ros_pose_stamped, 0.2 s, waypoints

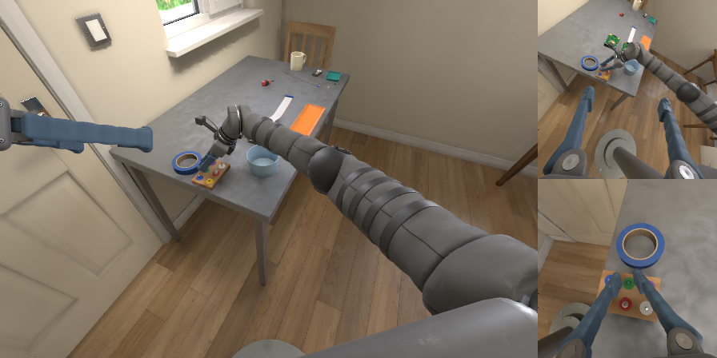R 731 73 50, 20 57 -80, 94 -34 0, 23. L 405 149 421, 58 -47 -66, -45 -87 22, 124. Camera 97 -18 625, 65 -16 -74, -23 -97 0
right_pose: {position: {x: 0.7307, y: 0.0726, z: 0.0500}, orientation: {x: -0.776, y: -0.546, z: -0.259, w: 0.182}}
right_gripper: {position: 0.0232}
left_pose: {position: {x: 0.4052, y: 0.1486, z: 0.4206}, orientation: {x: 0.896, y: -0.173, z: 0.361, w: 0.193}}
left_gripper: {position: 0.1240}

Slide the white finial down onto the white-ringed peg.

right_pose: {position: {x: 0.7262, y: 0.0664, z: 0.0702}, orientation: {x: -0.776, y: -0.546, z: -0.259, w: 0.182}}
